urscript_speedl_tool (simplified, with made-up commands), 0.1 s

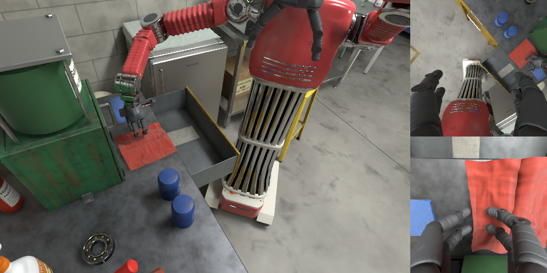R -234 765 696, 0 100 0, 52 0 -85, 28, tips 18 -22 146, 18 22 146, -18 22 146, -18 -22 146. L 199 264 527, 0 100 0, -96 0 27, 126, tips 18 74 147, 18 -74 147, -18 -74 147, -18 74 147. Camera 1654, 5 75 66, 100 -7 0

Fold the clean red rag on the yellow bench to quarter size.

right: speedl(in_tool([0.001, 0.002, 0.033, 0.00, 0.00, 0.00]), a=5)
right: rq_move(198)
right: set_thumb([0.000, 0.000, 0.000])
right: set_index([0.000, 0.000, 0.000])
right: set_middle([0.000, 0.000, 0.000])
right: set_ring([0.000, 0.000, 0.000])
left: speedl(in_tool([0.000, 0.000, 0.000, 0.00, 0.00, 0.00]), a=5)
left: rq_move(0)
left: set_thumb([0.000, 0.000, 0.000])
left: set_index([0.000, 0.000, 0.000])
left: set_middle([0.000, 0.000, 0.000])
left: set_ring([0.000, 0.000, 0.000])
